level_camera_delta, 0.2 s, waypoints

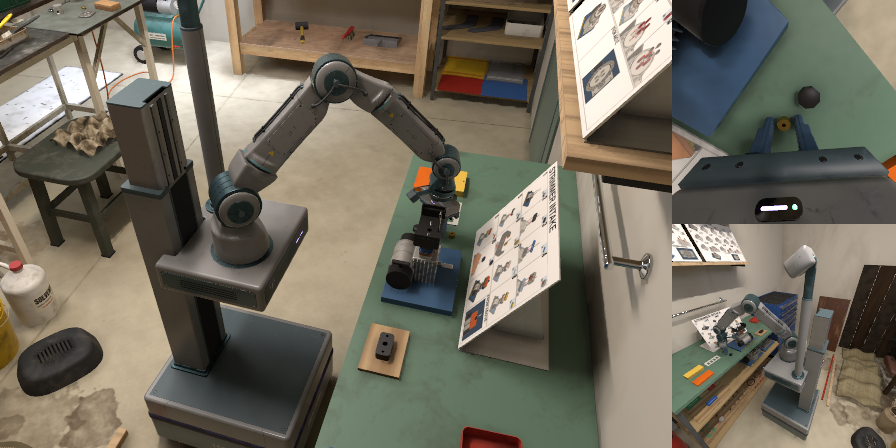R 275 971 1157, 0 100 0, -48 0 88, 30. Base. Camera 987, 0 63 77, 100 0 0

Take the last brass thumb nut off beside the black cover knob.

R500498500500498500500 B500500500
